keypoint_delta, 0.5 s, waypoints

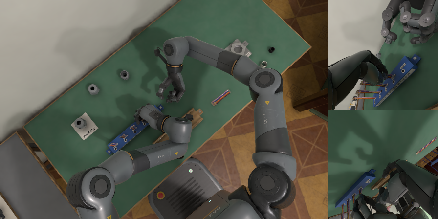R -6 986 213, -51 26 -82, 65 74 -17, 16, tips 17 24 108, 26 69 110, 6 44 75, -13 40 66. L -88 994 142, -42 89 -16, 63 16 -76, 0, tips 16 -42 122, 24 -53 124, 6 -54 124, -13 -50 121. Camera 1057, -1 98 18, 100 1 0

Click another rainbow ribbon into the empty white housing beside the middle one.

R500500500503504500497498502t500499500i500500500m500500500r500500500 L499502500505502496499501503t505472485i498518491m500515491r500499500
